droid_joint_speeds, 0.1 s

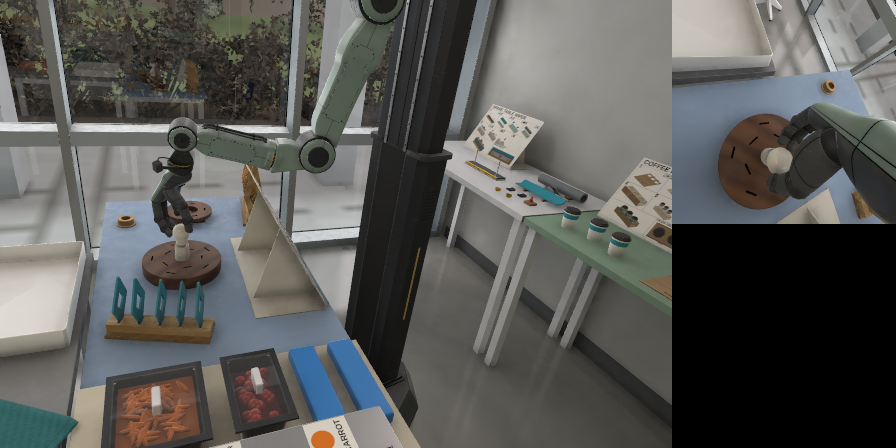R joints 19 11 91 -8 -94 43, 534 -145 888, -20 39 -90, 41 -80 -44, 51, tips 19 21 149, 31 91 149, 8 91 150, -14 48 80. Torso joints 792. Base. Camera 815 974 1486, -52 -73 -44, -84 53 11

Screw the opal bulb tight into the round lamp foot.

[0.03, 0.04, -0.06, 0.23, 0.18, -1.48, 0.56, 0.000, 0.000, 0.000, 0.000, 0.000, 0.000, 0.000, 0.000, 0.000, 0.000, 0.000, 0.000, 0.000, 0.000, 0.000, 0.00]
